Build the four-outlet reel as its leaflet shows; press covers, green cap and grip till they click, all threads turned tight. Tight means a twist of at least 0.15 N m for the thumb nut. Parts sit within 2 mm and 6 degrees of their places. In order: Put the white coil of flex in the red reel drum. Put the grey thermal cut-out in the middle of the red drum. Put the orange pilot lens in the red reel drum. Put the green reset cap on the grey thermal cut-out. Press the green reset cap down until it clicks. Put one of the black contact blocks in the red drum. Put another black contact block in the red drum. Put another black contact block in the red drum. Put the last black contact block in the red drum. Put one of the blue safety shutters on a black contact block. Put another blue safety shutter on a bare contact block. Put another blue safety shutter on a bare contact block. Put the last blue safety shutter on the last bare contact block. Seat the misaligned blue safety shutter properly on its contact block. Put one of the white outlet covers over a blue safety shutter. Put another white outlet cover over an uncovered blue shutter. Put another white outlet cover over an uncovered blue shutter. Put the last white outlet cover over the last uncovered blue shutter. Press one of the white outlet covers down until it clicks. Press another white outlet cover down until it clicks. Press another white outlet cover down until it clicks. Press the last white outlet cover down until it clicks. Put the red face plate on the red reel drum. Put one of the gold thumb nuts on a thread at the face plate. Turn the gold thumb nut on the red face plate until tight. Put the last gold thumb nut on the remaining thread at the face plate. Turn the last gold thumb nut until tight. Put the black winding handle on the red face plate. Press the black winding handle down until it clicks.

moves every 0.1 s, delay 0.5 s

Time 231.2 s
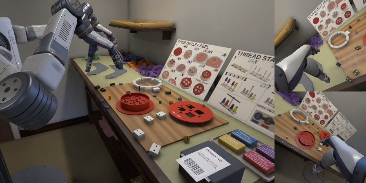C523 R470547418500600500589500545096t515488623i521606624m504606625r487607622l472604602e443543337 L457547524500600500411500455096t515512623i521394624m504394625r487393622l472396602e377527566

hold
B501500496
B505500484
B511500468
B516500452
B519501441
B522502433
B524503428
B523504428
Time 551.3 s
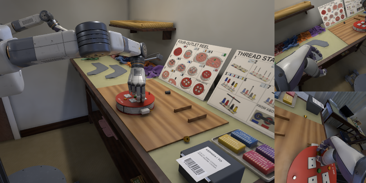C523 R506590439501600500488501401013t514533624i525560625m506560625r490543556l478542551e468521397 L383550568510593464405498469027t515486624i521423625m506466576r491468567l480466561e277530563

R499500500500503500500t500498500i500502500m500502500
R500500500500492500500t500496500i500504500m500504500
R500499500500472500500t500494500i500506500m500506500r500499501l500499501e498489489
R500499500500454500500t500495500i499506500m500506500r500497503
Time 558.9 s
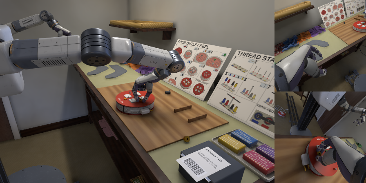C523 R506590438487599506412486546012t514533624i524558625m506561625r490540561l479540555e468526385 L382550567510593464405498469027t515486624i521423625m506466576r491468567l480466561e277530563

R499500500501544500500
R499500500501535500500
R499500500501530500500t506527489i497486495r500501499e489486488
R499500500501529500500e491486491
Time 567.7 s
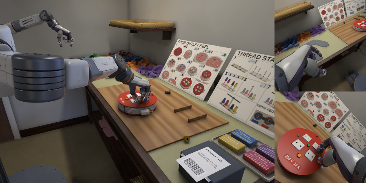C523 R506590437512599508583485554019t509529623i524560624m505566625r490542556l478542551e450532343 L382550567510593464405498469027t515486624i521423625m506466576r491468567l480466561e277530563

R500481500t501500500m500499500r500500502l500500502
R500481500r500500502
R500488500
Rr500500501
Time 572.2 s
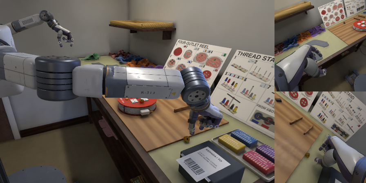C523 R552590379493599510584500555018t515523624i515570625m506544574r490540566l478539560e456535352 L382550567510593464405498469027t515486624i521423625m506466576r491468567l480466561e277530563

R494516506
R498517502e501501501
R500515500
R500510499
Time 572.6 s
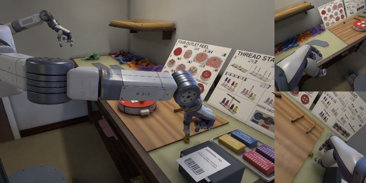C523 R548596383497600505586500552018t515523624i515570625m506544574r490540566l478539560e452535346 L382550567510593464405498469027t515486624i521423625m506466576r491468567l480466561e277530563

hold
hold
hold
Rt500505500i500496500
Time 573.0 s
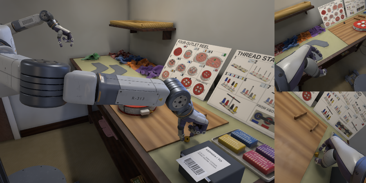C523 R546602385498600505586500551018t515523624i515570625m506544574r490540566l478539560e452535345 L382550567510593464405498469027t515486624i521423625m506466576r491468567l480466561e277529563

hold
Rt500505500i500496500
Rt500505500i500495500
Rt500504500
Rt500504500i500495500
Rt500501500i500499500
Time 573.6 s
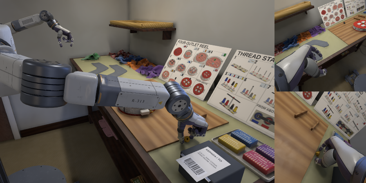C523 R546603384498600505586500551015t515526624i515568625m506544574r490540566l478539560e452536345 L382550567510593464405498469027t515486624i521423625m506466576r491468567l480466561e277529563

Rt500505498i501495498m500500499r500500499l501500499
Rt501509497i502491497m500500497r500500497l501500497
Rt501510497i502490497
R500496501m500500497r500500497
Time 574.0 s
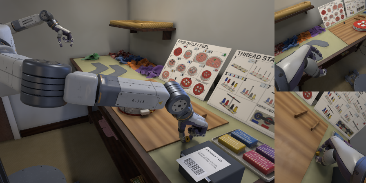C523 R546603384498600505586500551008t515530625i515564626m506544574r490540566l478539560e452536345 L382550567510593464405498469027t515486624i521423625m506466576r491468567l480466561e277529563

R500487501499500500500m500500497r500500497l501500497
R499477502498500499500m500500497r500500497
R497469504497499498500m500500497r500500497
R495473506494498496500m500500497r500500497l500500498
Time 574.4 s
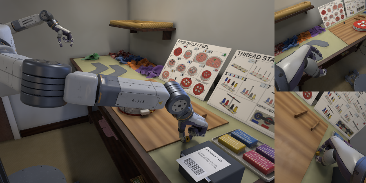C523 R546603384498600505586500551007t515531624i516562625m506544572r490540564l479539558e452536345 L382550567510593464405498469027t515486624i521423625m506466576r491468567l480466561e277530563

R495482507489497492500
R495493508485497489500m500500497r500501497l500500498
R495498508484496488500
R494499508484496488500m500500497l500501498
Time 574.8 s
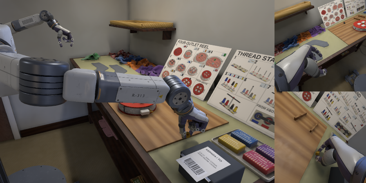C523 R546596385499600502586500551007t515531624i516562625m506544569r490540561l480539555e450534344 L382550567510593464405498469027t515486624i521423625m506466576r491468567l480466561e277530563

R493500508483496488500
R493500508483496488500i500492498m500501498r499501499
R493501508483496488500e500497501
R494502508484496487500r499501499l500501500
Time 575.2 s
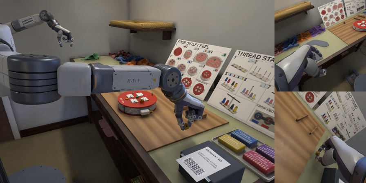C523 R544591387512598485584499555007t515531624i516562625m507544565r491541558l479539553e448532341 L382550567510593464405498469027t515486624i521423625m506466576r491468567l480466561e277530563

R495502509484496487500
R494503508483496488500
R495504507483496488500
R495507507484496489500
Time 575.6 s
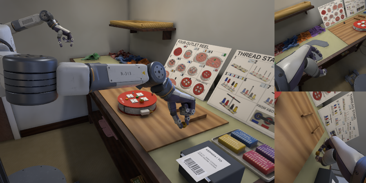C523 R542591389528589465580498560007t515532624i515562625m507545563r490542557l479540551e447531340 L382550567510593464405498469027t515486624i521423625m506466576r491468567l480466561e277530563

R494512508487497490500
R495517507491498493500
R497521504
R499518500
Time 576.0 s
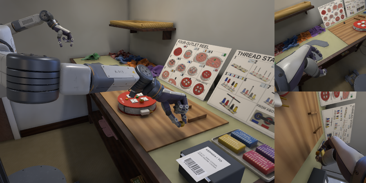C523 R541591392544574449577499564007t515532624i515563625m507545563r490542556l478541551e448532341 L382550567510593464405498469027t515486624i521423625m506466576r491468567l480466561e277530563

R500510499
R500503500500500500500
hold
hold
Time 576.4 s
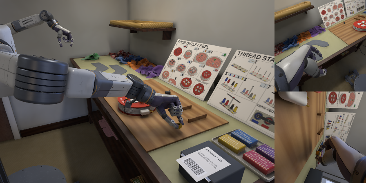C523 R539596394553562441574500567007t515532624i515563625m507545563r490542556l478541551e451534344 L382550567510593464405498469027t515486624i521423625m506466576r491468567l480466561e277530563

hold
hold
hold
R500503499500500501500
R501506498501500502500
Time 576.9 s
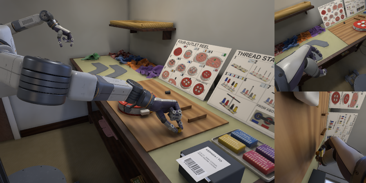C523 R539599394552562441575500567007t515532624i515563625m507545563r490542556l478541551e451535345 L382550567510593464405498469027t515486624i521423625m506466576r491468567l480466561e277530563

R501507498
R501505499
R500503500
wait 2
Rt501506498i501493498r500501500
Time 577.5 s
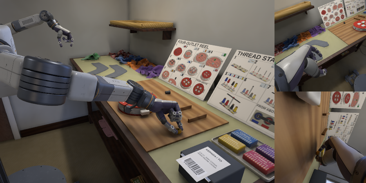C523 R540601394551563442575501567007t515532624i515563625m507545563r490542556l478541551e451535345 L382550567510593464405498469027t515486624i521423625m506466576r491468567l480466561e277530563

Rt500502499i500498499
Rt500499500i500501500r500499500
Rt500497500i500503500r500499500
Rt500495500i500505500
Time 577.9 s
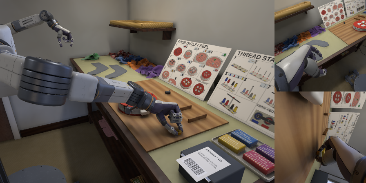C523 R540601394551563442575501567007t515532624i515563625m507545563r490542556l478541551e452535345 L382550567510593464405498469027t515486624i521423625m506466576r491468567l480466561e277530563

hold
Rm500499504r500499502l500499502
Rm500498507r500499506l500499503
R500499500t500499500m500498508
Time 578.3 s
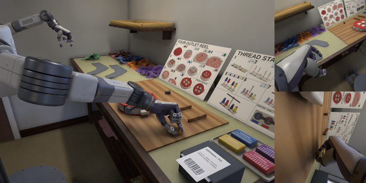C523 R540602394551563442575501567010t515530624i515564625m507545563r490542556l478541551e452535345 L382550567510593464405498469027t515486624i521423625m506466576r491468567l480466561e277530563

R500492500m500499504l501499505
R500483500m500499503r500500502e497492498
R500473500m500500502r500500502l501499504
R500467500m500500502r500500502l500500502
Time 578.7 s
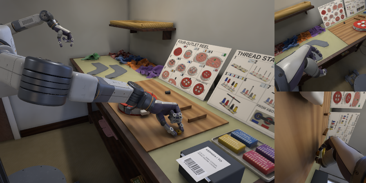C523 R540602394551563442575501567015t515526624i515568625m507544566r490541559l478540553e452535345 L382550567510593464405498469027t515486624i521423625m506466576r491468567l480466561e277530563

R500470500m500501502r500500502l500500502
R500476500t500499501r500500502
R500487500
R500495500m500501501
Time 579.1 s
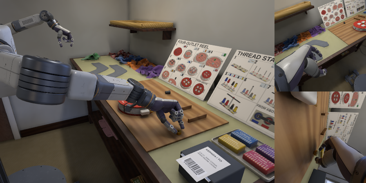C523 R540596394551563442575501567015t515525624i515569625m507542572r490540563l479539558e451533344 L382550567510593464405498469027t515486624i521423625m506466576r491468567l480466561e277530563

hold
hold
Rt500499500i500502501m499500501
Rt500492501i501511502m499501512
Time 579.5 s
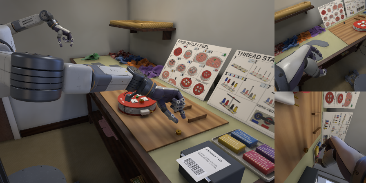C523 R539586394551563442574501567016t515525624i515569625m507543573r490540566l478539560e449531342 L382550567510593464405498469027t515486624i521423625m506466576r491468567l480466561e277530563

Rt500479501i501523501m498510532
Rt500469499i504530499m498539547
Rt500471497i508526497m500560538
Ri507515497m502546519
Rm502528502
Rm501511499
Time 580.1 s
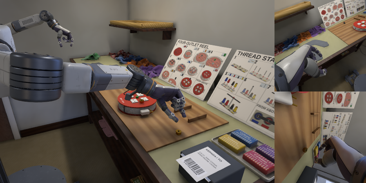C523 R540586394551563442575501567024t515520625i516575627m506543581r490540566l479539560e449531342 L382550567510593464405498469027t515486624i521423625m506466576r491468567l480466561e277530563

Rm500507500
hold
Rt500506501i500498500m500495500
R504501498504499504500t500517501i500490500m500488500
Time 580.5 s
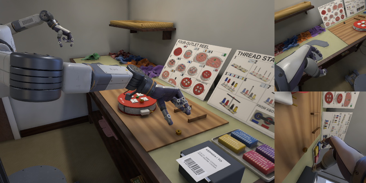C523 R540586394551563442575501567096t515489623i523604625m506598626r490540566l479539560e449531342 L382550567510593464405498469027t515486624i521423625m506466576r491468567l480466561e277530563

R508502497509497509500t500517501m500488500
R509502496512495513500t500514500m500488500
R506502496513494514500t500514500i501492499m500488500
R504502497513494514500t500515500i501489500m500488500
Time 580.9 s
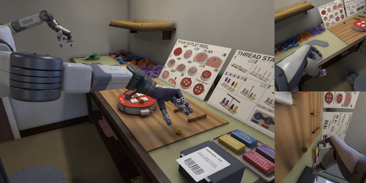C523 R540586394551563442575501567096t515488623i523603625m506606625r490540566l479539560e449531342 L382550567510593464405498469027t515486624i521423625m506466576r491468567l480466561e277530563

R504502498513495514500t500515500i500488500m500488500
R505502498513495514500i500488500m500488500
R505503498513495514500t500502500i500488500m500488500
R504504497513495514500t500501500i500495500m500495500
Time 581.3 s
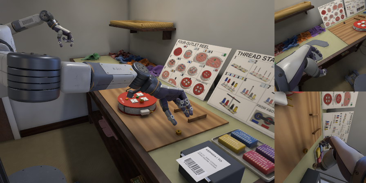C523 R542587393545575452571502570071t515506624i523592625m506591625r490540566l479539560e448531340 L382550567510593464405498469027t515486624i521423625m506466576r491468567l480466561e277530563

R504504498512495514500t500501500i500495500m500496500
R504503498512495515500t501500500i500499500m500499500
R505503498513494515500t501505499i500496499m500497499r500500498l500500498
R507503497512494515500t501500500i500499500m500499500r500500501l501500500e516502522
